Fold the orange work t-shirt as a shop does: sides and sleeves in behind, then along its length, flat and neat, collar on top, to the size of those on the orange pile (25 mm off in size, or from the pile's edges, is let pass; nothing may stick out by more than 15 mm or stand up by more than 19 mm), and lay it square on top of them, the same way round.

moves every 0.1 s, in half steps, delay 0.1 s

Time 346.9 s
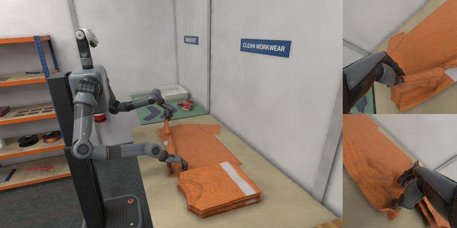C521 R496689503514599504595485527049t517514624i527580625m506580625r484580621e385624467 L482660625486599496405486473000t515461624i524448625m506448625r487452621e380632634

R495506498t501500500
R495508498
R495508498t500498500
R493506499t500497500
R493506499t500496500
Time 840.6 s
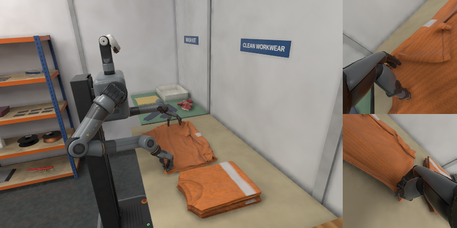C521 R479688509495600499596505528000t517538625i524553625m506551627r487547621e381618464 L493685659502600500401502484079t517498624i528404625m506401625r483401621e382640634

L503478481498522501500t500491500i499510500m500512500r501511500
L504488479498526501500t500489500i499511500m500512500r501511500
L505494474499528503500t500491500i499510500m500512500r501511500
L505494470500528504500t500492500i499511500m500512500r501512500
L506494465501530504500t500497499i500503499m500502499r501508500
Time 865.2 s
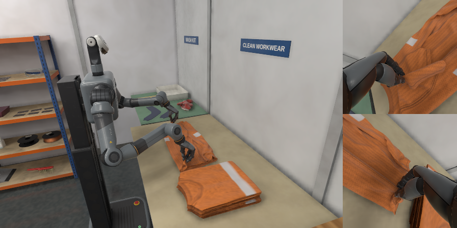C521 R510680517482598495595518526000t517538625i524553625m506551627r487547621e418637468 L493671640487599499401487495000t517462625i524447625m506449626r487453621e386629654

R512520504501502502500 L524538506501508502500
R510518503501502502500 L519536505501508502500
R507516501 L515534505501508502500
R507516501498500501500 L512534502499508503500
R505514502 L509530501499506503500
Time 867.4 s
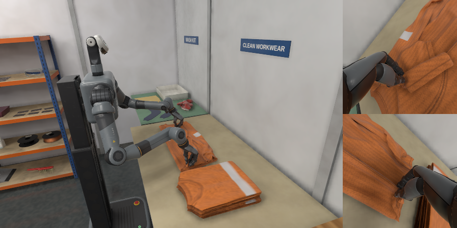C521 R514687518481598495595520525000t517538625i524553625m506551627r487547621e422638471 L501685641483598501402483506000t517461625i524447625m506449626r487453621e396629652

R504502500501500497500 L512502504500498500500
R504502499501502497500 L512502502
hold
R500500500499500498500
L500500500
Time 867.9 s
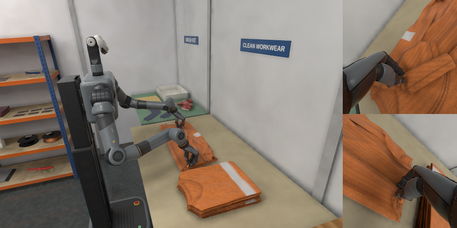C521 R515688518483598496595518524000t517538625i524553625m506551627r487547621e422638471 L504686642483598501402483505000t517461625i524447625m506449626r487453621e399628651

hold
hold
R502500499501500497500t502519493m500492496 L502500499499500498500t502483494r500499500
Rt501511495i500496498m500499497r499506501 L502500499500500496500t501491496i500503498m500500498r499494501
R503498501502500495500t500496498i501511500m500511498r499514501 L502500499500500496500t500506499i501490500m500488499r499486501
R505498502502500495500t500485499i502517501m500518499r498522500 L504500500500500494500t500516499i501484500m500481499r498478500
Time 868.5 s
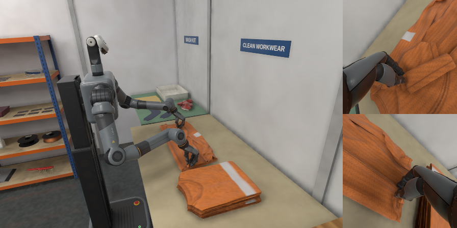C521 R515687518485599496596515525000t517538624i524554625m506553626r487551622e421638471 L504686642485599501401485505000t517461624i524446625m506448625r487449621e398629651

R504500500502500495500t500481500i502518499m500515499 L504500500500500494500t500518500i502482500r499484500
R504500500502500495500t500487500i501510499m500511500r499511499 L504500500500500496500i501489500m500489500r499491499
R503500501502500495500 L504498500500500496500t500505500r500495500
R505498502500500496500 L504498500500502494500r500497500
R507498501500500496500r500501500 L506500500500502494500
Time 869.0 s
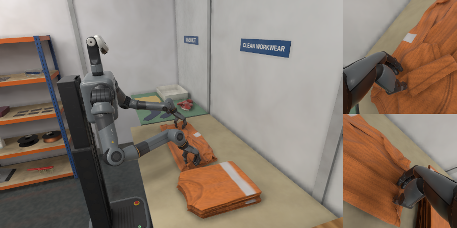C521 R516687518490599498596511525033t517522623i526572625m506571625r485571621e419638471 L505686642489599501401489506034t517479624i526428625m506428625r485430621e398629651

R510500503502500495500 L511500500500500496500i500501500
R514500503502500495500 L516500498500500496500
R517498504502500495500 L518498497500500494500
R519498505502500495500 L519498499500500494500
R517498504500500496500 L520498501
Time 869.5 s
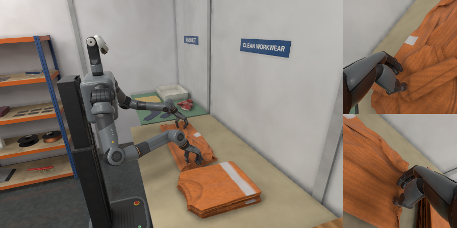C521 R520687519494600499597506525034t517521623i526572625m506572625r485572621e420638471 L509685642494600501400494506034t517479624i526428625m506428625r485428621e399630650

R514492503 L517494500499500498500
R514488503499500498500 L514488498
R512480502 L511480500
R507474501 L506474500
R506472500 L506472500
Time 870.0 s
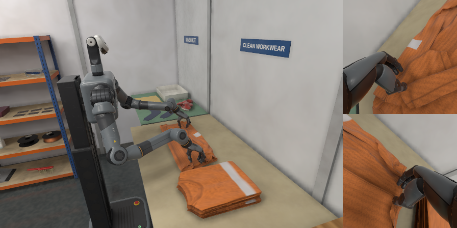C521 R524684520497600499597504525034t517521623i526572625m506572625r485572621e423638472 L513683642496600500400496506034t517479624i526428625m506428625r485428621e402629649

R505474502 L506474500
R503484501 L504484500
hold
hold
hold
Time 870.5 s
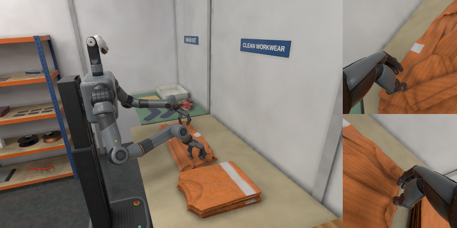C521 R525679520497600499597504525034t517521623i526572625m506572625r485572621e425638472 L515678642496600500400496506034t517479624i526428625m506428625r485428621e403628650

L471500488499502498500t500498500i500502500m500501500r500502500
L443500476500502496500t501493499i500505499m500502499
L434502475500502496500t500498500i500502500m500501500
L440502479499504496500i500499500m500501500
L452504483i500498500m500501500
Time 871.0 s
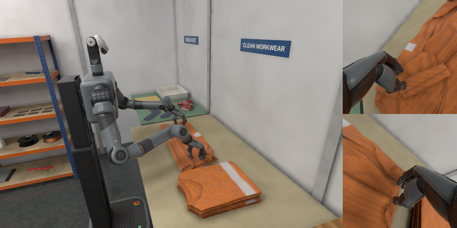C521 R525679520497600499597504525034t517521623i526572625m506572625r485572621e425638472 L504678637499600500400499508028t517475623i525431625m506429625r485430621e393630651

L464506486499502498500
L473508487
L478512489499500498500
L482518492
R500500500 L485524495499500498500
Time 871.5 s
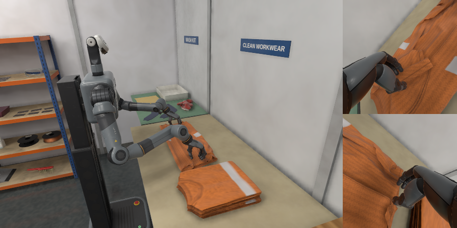C521 R525679520497600499597504525034t517521623i526572625m506572625r485572621e425638472 L495680634501600500400501509030t517476624i526430625m506430624r485430621e383631650

L490528497
L493530499
L497518499
L499506498
hold
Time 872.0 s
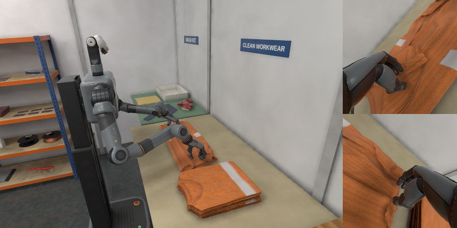C521 R525679520497600499597504525034t517521623i526572625m506572625r485572621e425638472 L493686633502600500400502509030t517476624i526430625m506430624r485430621e380633648

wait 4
L500502500
L500504500
L500504500
L500504500
hold
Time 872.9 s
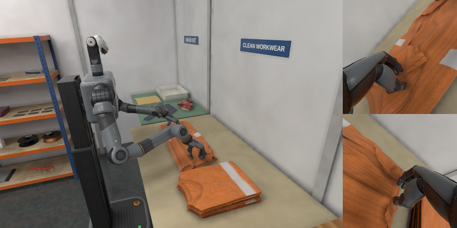C521 R525679520497600499597504525034t517521623i526572625m506572625r485572621e425638472 L493687633502600500400502509030t517476624i526430625m506430624r485430621e380633648

L500504500
hold
L500504500
L500500500
hold
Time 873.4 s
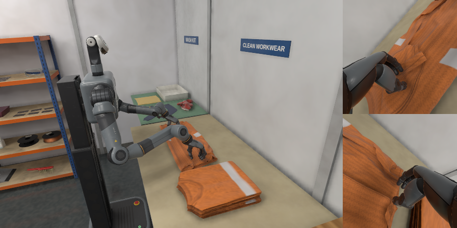C521 R525679520497600499597504525034t517521623i526572625m506572625r485572621e425638472 L493688633502600500400502509030t517476624i526430625m506430624r485430621e380633648

hold
Lm500500501
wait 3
Lt500497500i500502500m500504500r500503500
L502500499t500495500i500504500m500506500r500505500
L504500499501500497500i500504500m500506499r500506500
L504502499t500496500i500505500m500506499r501506500
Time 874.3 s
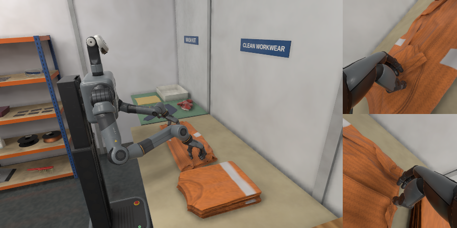C521 R525679520497600499597504525034t517521623i526572625m506572625r485572621e425638472 L493688633502600500400502509023t517473624i525432625m506434625r486433621e380633648

L504502499t500496500i500505500m500506500r501506500
L504500500t500496500i500505500r501506500
L504500500t500495500i500505500m500505500r501506500
L504500500t500495500i500505500m500506500r501506500
L504500500t500495500i499505500m500506500r501506500
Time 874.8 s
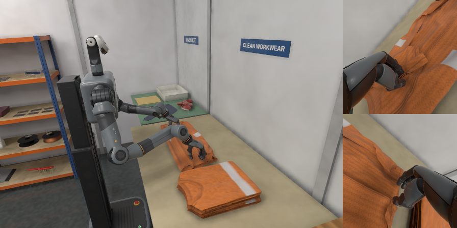C521 R525679520497600499597504525034t517521623i526572625m506572625r485572621e425638472 L495688633503600500400503509010t517468624i525439625m506442625r487443621e381633648

L504500500t500494500i499506500m500506500r501506499
L504502500t500494500i499506500m500506500r501506499
L506502500t500493499i499506499m500506499r500505500
L506500500i499507499
Lt501495499i500505499m500503499
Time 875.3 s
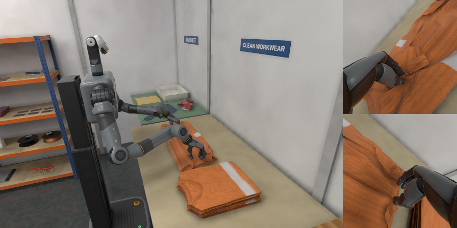C521 R525679520497600499597503525034t517521623i526572625m506572625r485572621e425638472 L496688633503600500400503509000t516464625i524446625m506449626r487451621e382633647

Lt501490497m500504498
L500500500t502485496i500506498m500505498
Lt502482494i499506497m500506497
Lt502482495
hold
L500500500
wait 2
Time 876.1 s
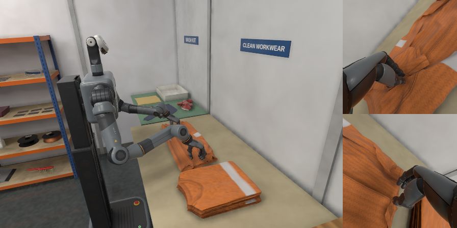C521 R525679520497600499597504525034t517521623i526572625m506572625r485572621e425638472 L496687633503600500400503509000t516464625i524450625m506450626r487452621e382633647

L504484500499500503500
L511470500
L517468500500500504500
L518476497500502506500
L523482497500504506500
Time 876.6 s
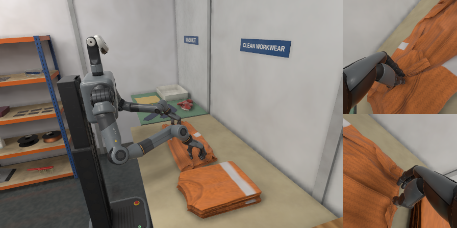C521 R525679520497600499597504525034t517521623i526572625m506572625r485572621e425638472 L499682633500600500400500509000t516464625i524450625m506450626r487452621e385632649

L526488496500506506500
L535492495501508508500
L536494494502510510500
L523496497
L508498499
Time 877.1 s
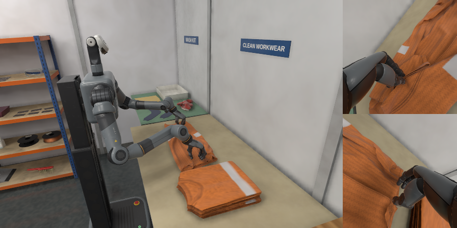C521 R525679520497600499597504525034t517521623i526572625m506572625r485572621e425638472 L507679631493600501402493516000t516464625i524450625m506450626r487452621e397630650

hold
hold
hold
hold
hold
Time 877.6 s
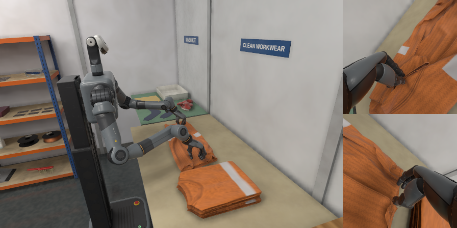C521 R525679520497600499597504525034t517521623i526572625m506572625r485572621e425638472 L507679631493600501402493516000t516464625i524450625m506450626r487452621e399629650

hold
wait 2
L486488503499496498500t502481494i499507497m500506497
L474474504500490496500
L463470504500486496500
L458470502500486496500
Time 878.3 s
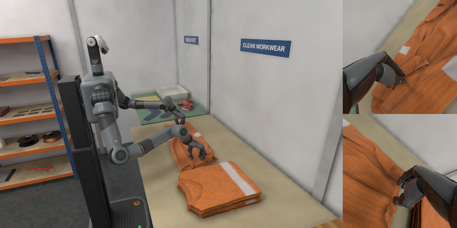C521 R525680520496600499597504525034t517521623i526572625m506572625r485572621e425638472 L504677632494600501401494513000t516464625i524450625m506450626r487452621e395630651

L449470501500484494500
L442472502500482494500
L435476500499482496500
L431482500499482498500
L429490496500482500500
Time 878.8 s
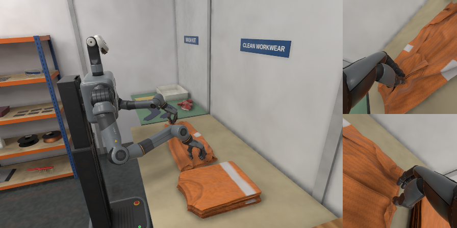C521 R525679520496600499597504525034t517521623i526572625m506572625r485572621e425638472 L488668632500600500400500495000t515464625i524450625m506450626r487452621e374631649

L429498496500482500500
L433504495500482500500
L435506494501482502500
L441512492501484502500
L448518493500484500500
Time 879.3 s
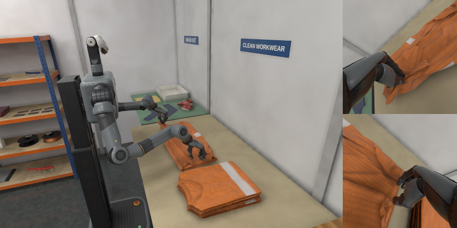C521 R525679520497600499597504525034t517521623i526572625m506572625r485572621e425638472 L469668631500600500402500478000t515464625i524450625m506450626r487452621e356631643

L455528495500486500500
L461532494501488502500
L477522496
hold
hold
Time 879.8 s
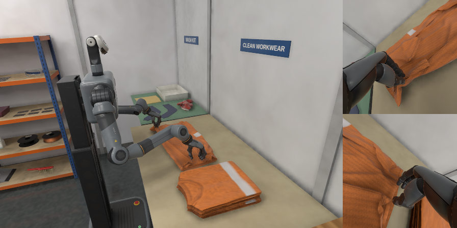C521 R525679520497600499597504525034t517521623i526572625m506572625r485572621e425638472 L460674630500600500405500469000t515464625i524450625m506450626r487452621e348630637

hold
hold
hold
hold
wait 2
L481512497504494488500
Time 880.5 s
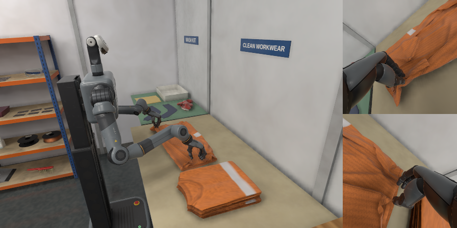C521 R525679520497600499597504525034t517521623i526572625m506572625r485572621e425638472 L460675630500600500405500469000t515464625i524450625m506450626r487452621e348630637

L465524493507488475500
L457526489508488473500
L461524490509490475500
L468524491509492479500
L473524492508492482500
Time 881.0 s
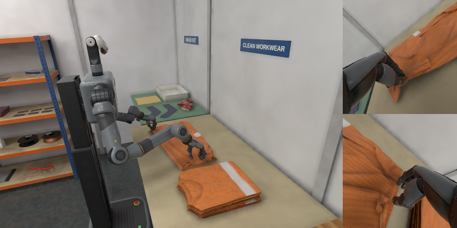C521 R525679520497600499597503525034t517521623i526572625m506572625r485572621e425638472 L451680628519598508410521462000t515464625i524450625m506450626r487453621e333626622

L475524493508492482500
L476522494507494484500e484486412
L479520496507494486500e492486421
L483520494504496490500e500488431
L489516494e503494458
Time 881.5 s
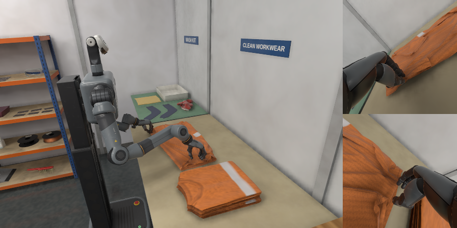C521 R525679520497600499597503525034t517521623i526572625m506572625r485572621e425638472 L445686626533593516417537458000t515464625i524450625m506450626r487453621e327621596

Le501498487
hold
hold
hold
L501498502499498503500e497502520
L498500501497496508500t503489496i500500499m500500498r499494500e494504539
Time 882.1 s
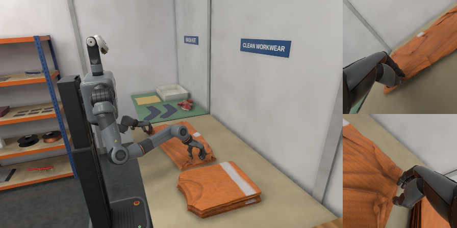C521 R525679520497600499597504525034t517521623i526572625m506572625r485572621e425638472 L445687626533593516417537458000t515464625i524450625m506450626r487453621e327621594

L495502498496496510500t502503498i501488501m500488499r499487501
L492504497494496511500t502513499i502483500m500481499r498475502e497502542
L494502496494496511500t501517500i502480500r498482500
L494502496494498511500t500512500i501486499m500489500
L495502498496498510500r500497498
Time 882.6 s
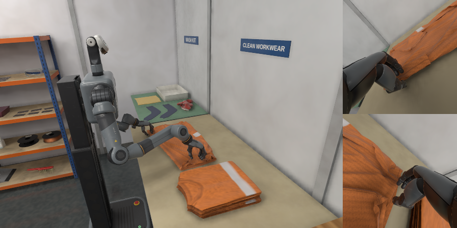C521 R525679520497600499597504525034t517521623i526572625m506572625r485572621e425638472 L443688625524596512416527453028t517476624i525431625m506431625r485430622e326622604

L494502496496496510500
L490500496494496511500
L486502493494496511500
L483502490494498511500
L480502489496498510500
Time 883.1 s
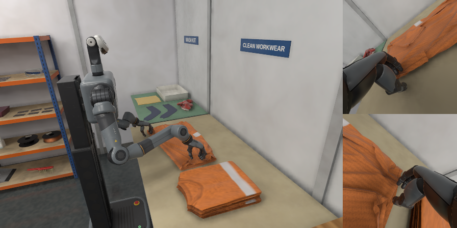C521 R525679520497600499597504525034t517521623i526572625m506572625r485572621e425638472 L440689623513599507415514449035t516479623i526428624m506428625r485428621e326622608

L480502489496496510500
L480500489494496511500
L480500489495498509500
L483502490497498508500
L486498493
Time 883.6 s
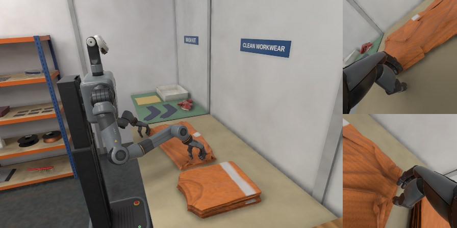C521 R525679520497600499597504525034t517521623i526572625m506572625r485572621e425638472 L434689620504600503415505447035t516479623i526428624m506428625r485428621e325620607

L489490494
L491482495
L494476496
L495474498
L495474498
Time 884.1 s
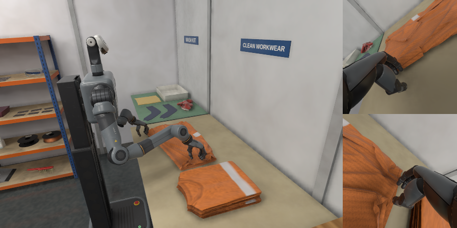C521 R525679520497600499597504525034t517521623i526572625m506572625r485572621e425638472 L432685619503600503416504446035t516479623i526428624m506428625r485428621e323618606

L497484499
hold
L500500500
hold
L504500505498500501500
L526494522497502503500e523524536
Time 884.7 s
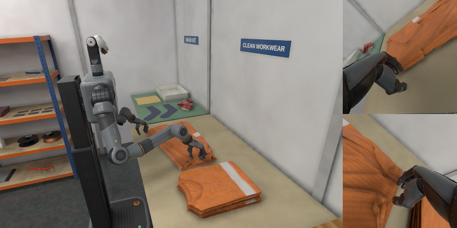C521 R525679520497600499597504525034t517521623i526572625m506572625r485572621e425638472 L431682619503600503416504446035t516479623i526428624m506428625r485428621e321617606

L549488541496506506500e544544560
L554494549495510509500
L547506546495510509500
L532518532495510509500
L516524517496508506500
